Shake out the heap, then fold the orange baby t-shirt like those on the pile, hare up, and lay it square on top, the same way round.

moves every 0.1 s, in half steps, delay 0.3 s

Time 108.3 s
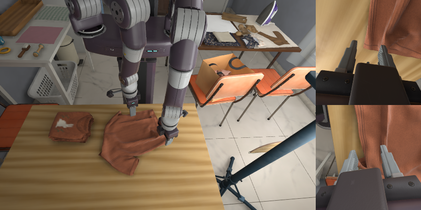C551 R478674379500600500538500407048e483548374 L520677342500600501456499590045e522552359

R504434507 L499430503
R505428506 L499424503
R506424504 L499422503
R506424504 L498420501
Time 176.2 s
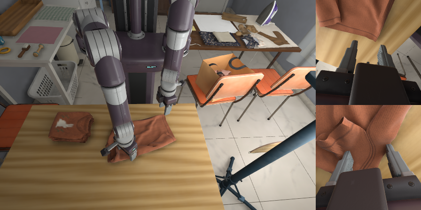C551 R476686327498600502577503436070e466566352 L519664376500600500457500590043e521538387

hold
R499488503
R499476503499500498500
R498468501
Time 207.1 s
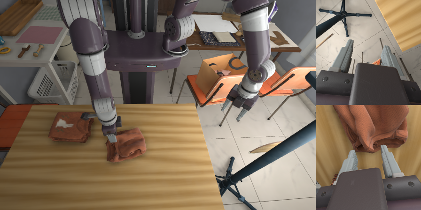C551 R461670340500600501526501403050e454547362 L588639355500600500425500566059e557532394

R498518501499498498500
R498520501499498498500
R497522504500498500500
R499520503500498500500
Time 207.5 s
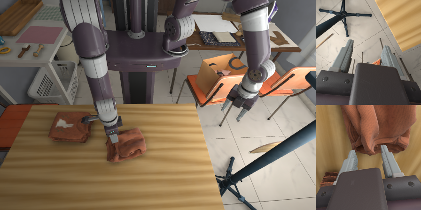C551 R461673341500600500533500406050e454550361 L588639355500600500425500566059e557532394

R499518503500498500500
R499512503
R499506503
hold
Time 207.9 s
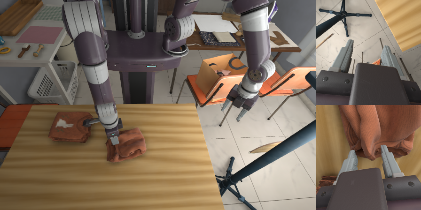C551 R461678341500600501535501406050e455554359 L588639355500600500425500566059e557532394

hold
hold
R498498501500498500486
hold
hold
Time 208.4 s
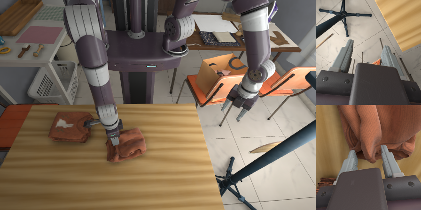C551 R461679341500600501535501406050e455555359 L588639355500600500425500566059e557532394

hold
R496498502500500500486
hold
hold
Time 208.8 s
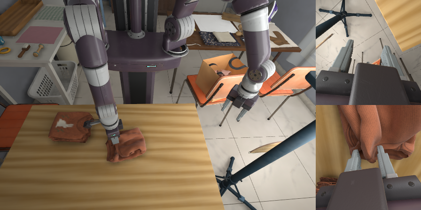C551 R461678341500600501536501407036e455555359 L588639355500600500425500566059e557532394

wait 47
R499500503499500498490
R499500503499500498490
R498498501500500500490
hold
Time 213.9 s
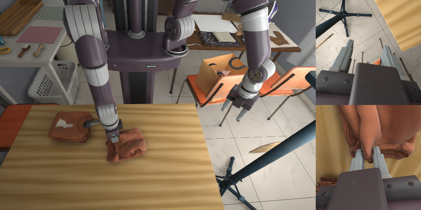C551 R461679341500600501536501407020e455555359 L588639355500600500425500566059e557532394

R498498501500500500497
hold
R499500503500500500495
hold
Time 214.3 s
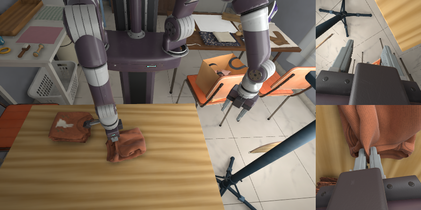C551 R461678341500600501536501407005e455555359 L588639355500600500425500566059e557532394

hold
R498498501
hold
hold
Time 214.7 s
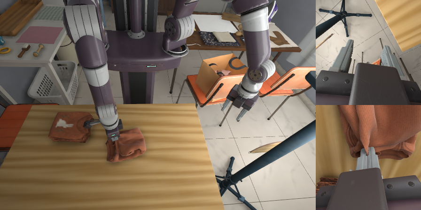C551 R461679341500600501536501407004e455555359 L588639355500600500425500566059e557532394

R497498504492500497500
R495498507484500495500
R494498510481500494500
R492498511481500494500
R492498511481500494500
R491500509481500494500e492504515 Le500498500
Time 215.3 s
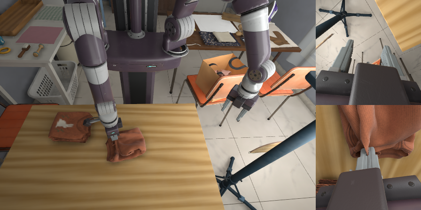C551 R461679342503600492536492407004e455554360 L588639355500600500425500566059e557532394

R491500509479500495500
R490502512479500495500
R490502512479500495500
R492504511478500493500
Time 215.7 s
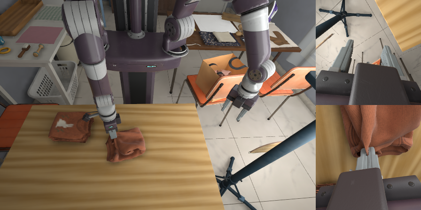C551 R459679344507597477535476410004e453554363 L588640355500600500425500566059e557532394

R492506511478500493500
R492506511479500495500
R493504508479500495500
R495502507481500494500
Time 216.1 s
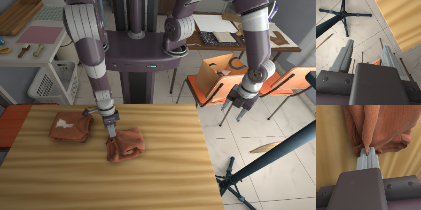C551 R458680346511592462534461414004e452558364 L588639355500600500425500566059e557532394

R496502505488500495500
hold
hold
hold
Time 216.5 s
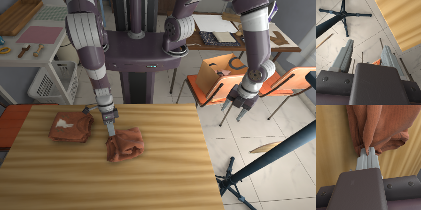C551 R457681347514587453532451419004e452563365 L588639355500600500425500566059e557532394

R506486504497492504500
R513472504495482507500
R516464505493478508500
R519462506495476507500
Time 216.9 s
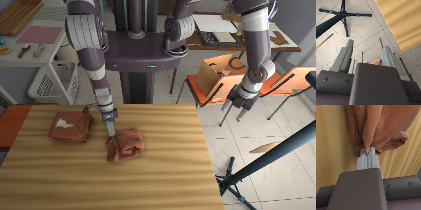C551 R458680347515587453534451420004e452562365 L588639355500600500425500566059e557532394

R521460505495476507500
R522458507495478507500
R524460508494478505500
R529462508494476505500
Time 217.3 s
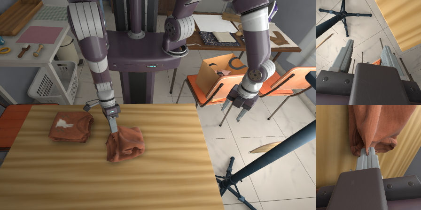C551 R462671348518586452552450431004e454554369 L588639355500600500425500566059e557532394

R531462509495472507500
R535462511496468509500
R540462513496468509500
R546462515496468506500
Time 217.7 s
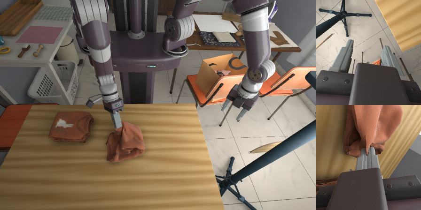C551 R468664349521585452564450441004e457546374 L588639355500600500425500566059e557532394

R549464518496466506500
R550470519496466506500
R552476518495466507500
R549484518495468507500
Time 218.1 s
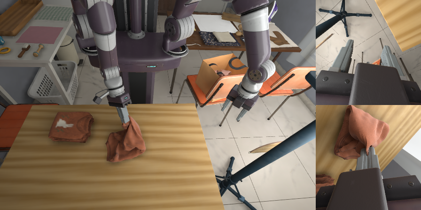C551 R479655353528585456581454463004e460538381 L588640355500600500425500566059e557532393

R548494518496468506500
R548502520496468506500
R550508519496470506500
R551514521496470506500
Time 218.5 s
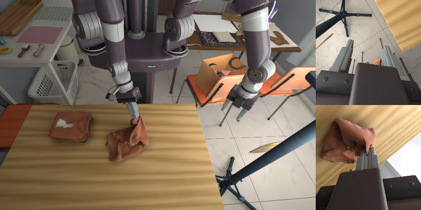C551 R489653356533585459589458482004e465535386 L588639355500600500425500566059e557532394

R550516519496468506500
R548518520496468506500
R546520519495468507500
R541520519494470505500
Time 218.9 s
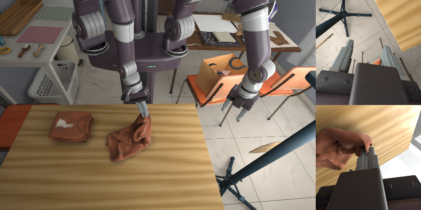C551 R500656360536586465593463504004e471538388 L588640355500600500425500566059e557532394

R540524518496474505500
R540528518496478505500
R539534519496478505500
R539538519497478504500
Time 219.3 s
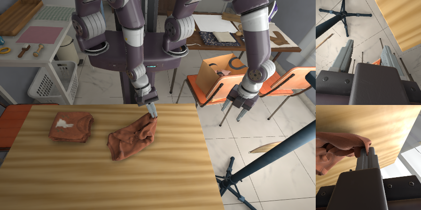C551 R510661364539587470591468525004e478543389 L588639355500600500425500566059e557532394

R535540516497478504500
R530538514496480505500
R524532512494480505500
R519524511496480505500
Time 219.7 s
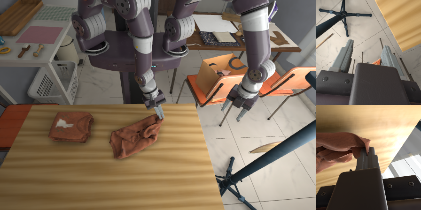C551 R519670367540588474587473542004e485550389 L588639355500600500425500566059e557532394

R508512507497488504500
R502504504
hold
hold
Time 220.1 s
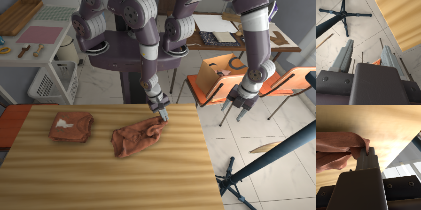C551 R523675369540589476583477551004e488556389 L588639355500600500425500566059e557532394

hold
R496500509501494506500
R493504517504490512500
R492508524505490515500
R493510526505490515500
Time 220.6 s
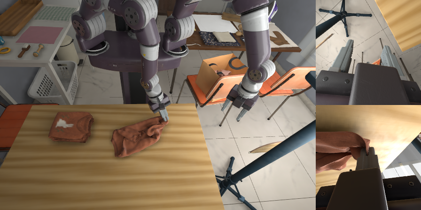C551 R523675369539589476583477552004e489556390 L588639355500600500425500566059e557532394

R493508526505488515500
R490508525507488514500
R487510527507488514500
R484510526505488513500
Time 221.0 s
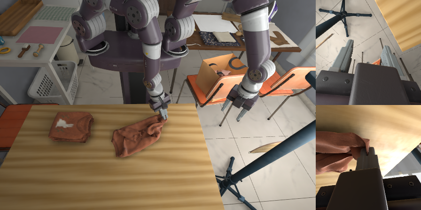C551 R522677374530594483580485558004e490555391 L588639355500600500425500566059e557532394

R484510526505488513500
R482512527505490513500
R481512525505488513500
R480512523505488513500
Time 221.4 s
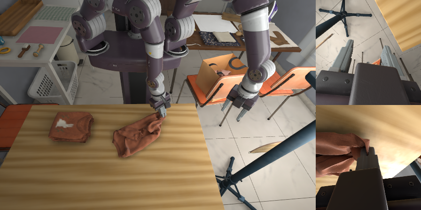C551 R519679379523597489577490563004e492556393 L588639355500600500425500566059e557532394

R483508520505488513500
R488506515505490513500e515504499 Le498500501
R492502511504492507500
hold
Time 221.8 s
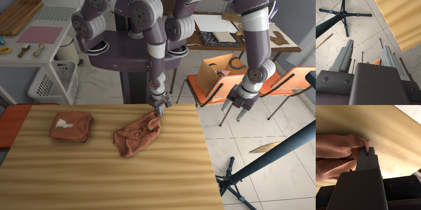C551 R516682384514599494572495569004e494558394 L588639355500600500425500566059e557532394

R498500501500500500500
hold
hold
R499496503500500500511
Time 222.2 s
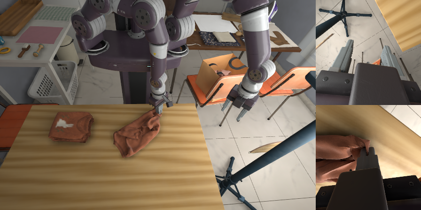C551 R515682385509599496569497572004e495558394 L588640355500600500425500566059e557532394

R501494502500500500526
R501492502
R499490503500500500504e505490497 Le500502500
R498480501501504502500
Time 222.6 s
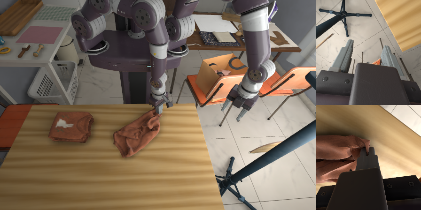C551 R515682385509600496569497572027e495558394 L588639355500600500425500566059e557532394

R497472499503510501503
R496466500503510501500
R496466500504508503500
R496466497502508504503
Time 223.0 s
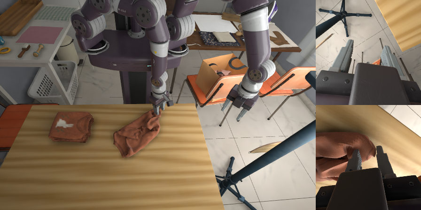C551 R515679385508600496571497570037e495554394 L588640355500600500425500566059e557532394

R495466496502508504500
R492464497502510504500
R487470491502518504500
R477482480502528504503
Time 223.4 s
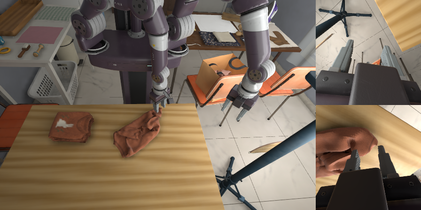C551 R514672385506600497575497566040e493548395 L588639355500600500425500566059e557532394

R470486468504536503500
R465486462503538501500
R459486460501538502500
R456486457502536504500
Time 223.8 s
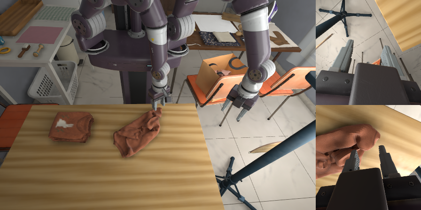C551 R511667382504600498585498552043e489543392 L588639355500600500425500566059e557532394

R457486455502536504500
R456486453502538504503
R457490455502538504500
R455492456499536503500
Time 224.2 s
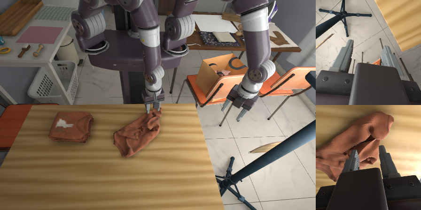C551 R503664372502600500596498527043e482541385 L588639355500600500425500566059e557532394

R455496456499536503500
R458500456501538502500
R457504455501538502500
R455508451498538501500
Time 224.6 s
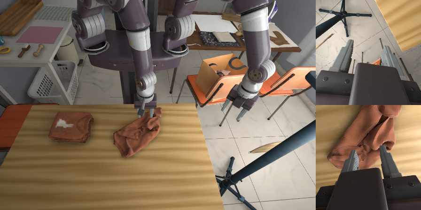C551 R494662362500600500600500499046e476540378 L588640355500600500425500566059e557532394

R455510451498536501503
R453512452498536501500
R456512453498538501500
R457512455498538501500
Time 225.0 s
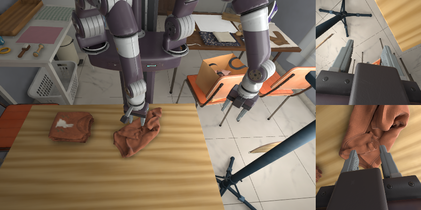C551 R483664351500600501595500468049e469542371 L588639355500600500425500566059e557532394

R459512458498538501500
R463510463498536501500
R469508466498536501500
R475508472498536501500
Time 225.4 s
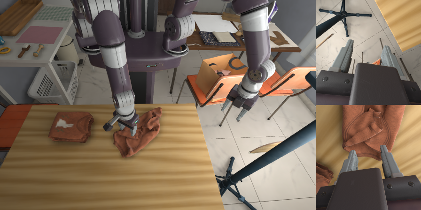C551 R475666342500600501584500446049e462545364 L588639355500600500425500566059e557532394

R483504484498528501500
hold
Re505494479
R498500501500500500500
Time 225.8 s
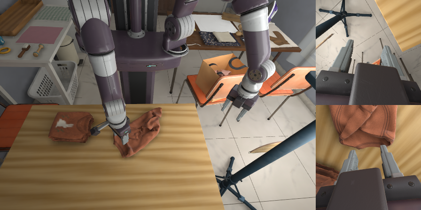C551 R470668335500600501567501426049e459548361 L588639355500600500425500566059e557532394

R498500501
hold
R497504504
R496514506500500500497
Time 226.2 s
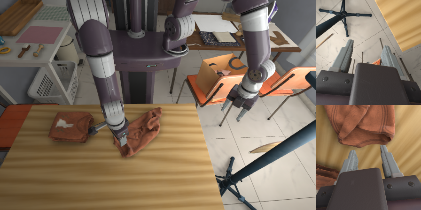C551 R469668335500600500564501423049e459548361 L588639355500600500425500566059e557532394

R495526507500502500500
R495532507
R493532508499502498500
R493532508499504498496
